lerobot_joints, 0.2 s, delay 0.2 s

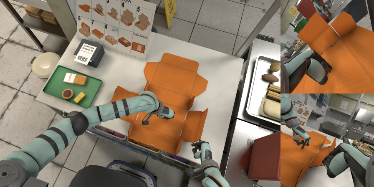R joints -11 42 -9 128 49 -56 57, 370 -241 89, 19 45 -87, 98 -10 16, 0, tips 18 38 67, 14 41 105, 5 37 62. L joints 51 7 -53 62 75 -61 -11, 467 -96 14, 1 -1 -100, -27 96 -1, 0, tips 18 -37 67, 14 -41 105, 5 -37 62. Torso joints 355. Base. Camera 181 -88 978, 35 15 -93, 36 -93 -2
{"right_j1.pos": -11.2, "right_j2.pos": 42.1, "right_j3.pos": -9.0, "right_j4.pos": 127.7, "right_j5.pos": 48.5, "right_j6.pos": -56.3, "right_j7.pos": 57.3, "right_grip.pos": 0, "right_thumb_x.pos": 18.1, "right_thumb_y.pos": 37.6, "right_thumb_z.pos": 67.4, "right_index_x.pos": 14.4, "right_index_y.pos": 40.6, "right_index_z.pos": 104.8, "right_middle_x.pos": 5.0, "right_middle_y.pos": 36.6, "right_middle_z.pos": 62.4, "left_j1.pos": 50.7, "left_j2.pos": 7.0, "left_j3.pos": -52.6, "left_j4.pos": 61.6, "left_j5.pos": 75.4, "left_j6.pos": -60.9, "left_j7.pos": -10.8, "left_grip.pos": 0, "left_thumb_x.pos": 18.1, "left_thumb_y.pos": -37.2, "left_thumb_z.pos": 67.3, "left_index_x.pos": 14.2, "left_index_y.pos": -41.4, "left_index_z.pos": 105.0, "left_middle_x.pos": 5.0, "left_middle_y.pos": -36.6, "left_middle_z.pos": 62.4, "t1.pos": 354.8, "forward.pos": 0.0, "left.pos": 0.0, "turn_left.pos": 0.0}

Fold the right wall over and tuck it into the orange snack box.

{"right_j1.pos": 9.8, "right_j2.pos": 51.5, "right_j3.pos": -19.3, "right_j4.pos": 122.1, "right_j5.pos": 88.0, "right_j6.pos": -77.5, "right_j7.pos": 12.4, "right_grip.pos": 0, "right_thumb_x.pos": 18.1, "right_thumb_y.pos": 37.7, "right_thumb_z.pos": 67.5, "right_index_x.pos": 14.7, "right_index_y.pos": 40.0, "right_index_z.pos": 104.6, "right_middle_x.pos": 4.9, "right_middle_y.pos": 35.9, "right_middle_z.pos": 62.8, "left_j1.pos": 50.5, "left_j2.pos": 6.1, "left_j3.pos": -52.9, "left_j4.pos": 59.3, "left_j5.pos": 75.1, "left_j6.pos": -59.9, "left_j7.pos": -12.3, "left_grip.pos": 1, "left_thumb_x.pos": 18.0, "left_thumb_y.pos": -37.3, "left_thumb_z.pos": 67.3, "left_index_x.pos": 11.3, "left_index_y.pos": -58.9, "left_index_z.pos": 106.9, "left_middle_x.pos": 4.9, "left_middle_y.pos": -35.9, "left_middle_z.pos": 62.8, "t1.pos": 355.0, "forward.pos": -0.1, "left.pos": 0.1, "turn_left.pos": 0.0}
